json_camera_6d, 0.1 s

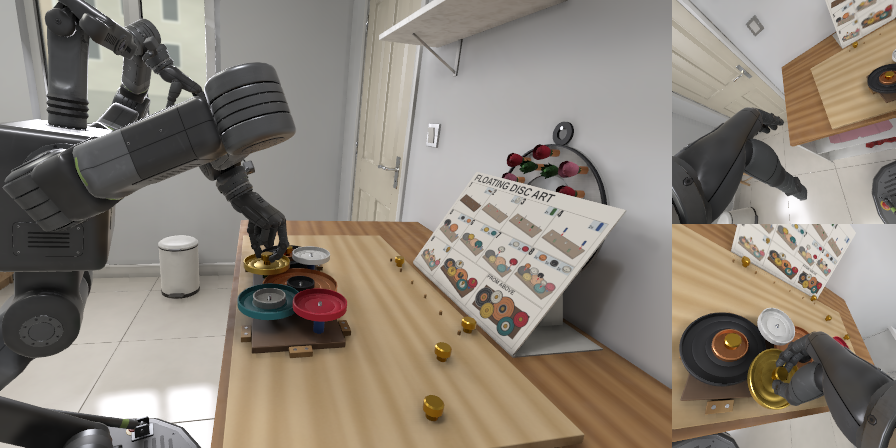R -150 64 788, -7 96 28, 97 13 -20, 18, tips 15 30 124, 24 64 125, 6 63 125, -10 42 56, -22 42 51. L -414 -297 1020, -7 96 27, -89 7 -46, 96, tips 15 12 123, 21 -106 124, 4 -106 125, -13 -107 122, -28 -104 102. Base. Camera 372, 7 -96 -27
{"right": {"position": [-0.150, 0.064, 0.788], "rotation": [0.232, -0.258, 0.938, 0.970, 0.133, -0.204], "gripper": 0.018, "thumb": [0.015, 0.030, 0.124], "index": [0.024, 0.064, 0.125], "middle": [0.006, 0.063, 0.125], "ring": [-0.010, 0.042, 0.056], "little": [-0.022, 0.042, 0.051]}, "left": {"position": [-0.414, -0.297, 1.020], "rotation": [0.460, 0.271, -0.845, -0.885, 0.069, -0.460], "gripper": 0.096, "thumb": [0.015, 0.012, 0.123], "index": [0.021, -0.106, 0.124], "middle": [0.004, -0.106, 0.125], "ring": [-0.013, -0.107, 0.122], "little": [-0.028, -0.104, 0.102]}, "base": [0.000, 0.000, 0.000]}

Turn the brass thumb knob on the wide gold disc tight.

{"right": {"position": [-0.150, 0.064, 0.788], "rotation": [0.653, -0.160, 0.740, 0.753, 0.234, -0.615], "gripper": 0.003, "thumb": [0.017, 0.049, 0.118], "index": [0.022, 0.055, 0.123], "middle": [0.006, 0.052, 0.120], "ring": [-0.011, 0.042, 0.056], "little": [-0.021, 0.041, 0.051]}, "left": {"position": [-0.414, -0.297, 1.020], "rotation": [0.460, 0.270, -0.846, -0.885, 0.069, -0.460], "gripper": 0.096, "thumb": [0.015, 0.012, 0.123], "index": [0.021, -0.106, 0.124], "middle": [0.004, -0.106, 0.125], "ring": [-0.013, -0.107, 0.122], "little": [-0.028, -0.104, 0.102]}, "base": [0.000, 0.000, 0.000]}
